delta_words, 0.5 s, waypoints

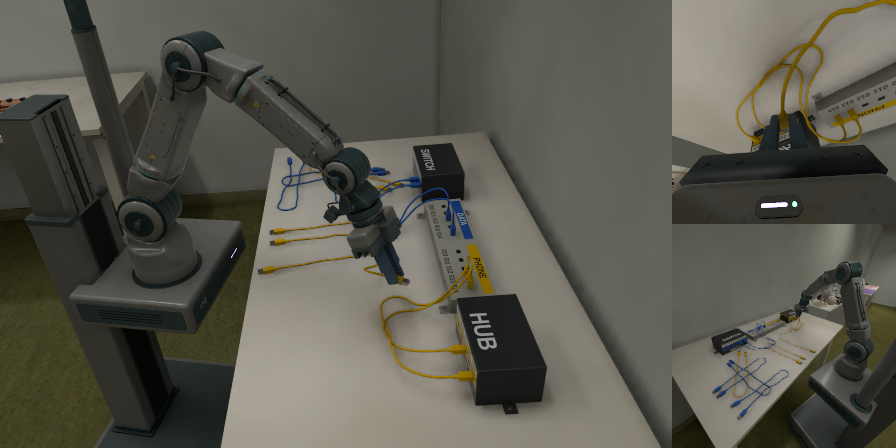R 56 687 880, 34 92 -21, 52 1 86, 13. Base. Camera 816, -4 54 84, 100 8 0

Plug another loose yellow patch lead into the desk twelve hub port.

R right 70 down 45 near 55 ccw 30 close 12 B500500499
